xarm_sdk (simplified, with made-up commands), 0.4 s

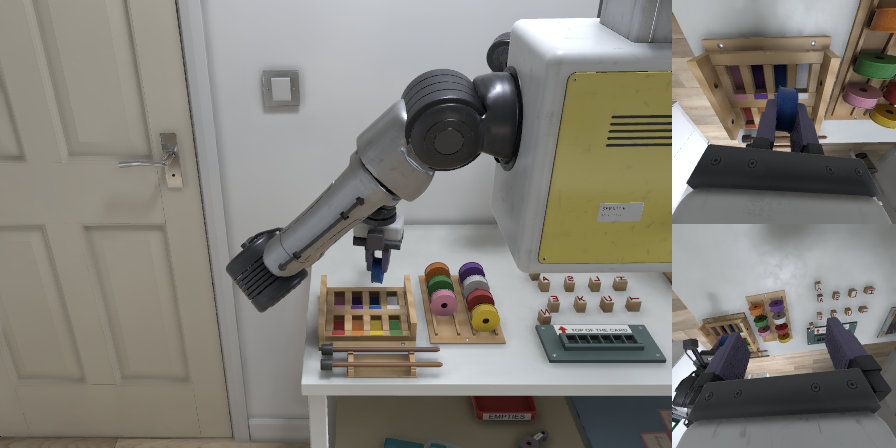R 541 33 329, 0 0 -100, 0 -100 0, 94. L 371 292 119, 0 0 -100, -21 -98 0, 20. Base. Camera -732 363 824, 87 1 -49, 0 -100 -1
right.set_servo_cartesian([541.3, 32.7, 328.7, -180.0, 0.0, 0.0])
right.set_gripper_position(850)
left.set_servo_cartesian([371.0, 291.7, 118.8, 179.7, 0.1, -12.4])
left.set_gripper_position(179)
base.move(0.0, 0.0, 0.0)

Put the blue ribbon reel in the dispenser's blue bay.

right.set_servo_cartesian([541.2, 32.5, 328.7, -180.0, 0.0, 0.0])
left.set_servo_cartesian([374.4, 298.3, 92.7, 180.0, -0.1, -0.5])
left.set_gripper_position(107)
base.move(0.0, -0.1, 0.0)
